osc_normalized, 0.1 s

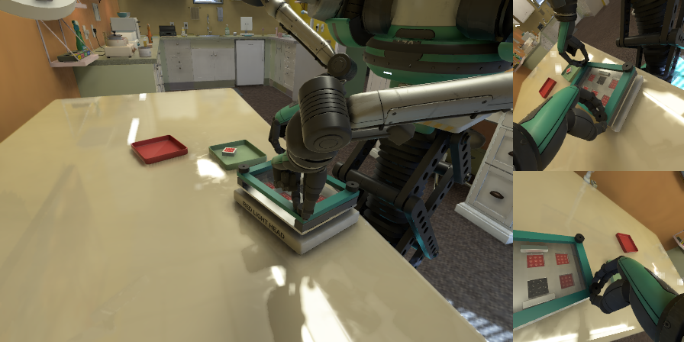R 350 -101 93, -1 0 -100, 73 -68 0, 16, tips 14 29 124, 24 61 125, 6 59 124, -10 43 56, -22 41 51. L 481 93 93, 0 1 -100, 53 85 1, 16, tips 15 -32 124, 24 -64 125, 5 -62 125, -10 -44 55, -22 -42 50. Base. Camera 780 372 380, -51 -72 -47, -82 58 1

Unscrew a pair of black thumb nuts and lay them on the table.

[-0.004, 0.005, 0.000, -0.002, 0.005, 0.319, 0.99, 0.000, 0.000, 0.000, 0.000, 0.000, 0.000, 0.000, 0.000, 0.000, 0.000, 0.000, 0.000, 0.000, 0.000, 0.000, 0.002, -0.005, -0.001, 0.002, -0.009, 0.312, 0.97, 0.001, -0.002, -0.007, 0.000, 0.000, 0.000, 0.000, 0.000, 0.000, 0.000, 0.000, 0.000, 0.000, 0.000, 0.000, 0.000, 0.000, 0.000]
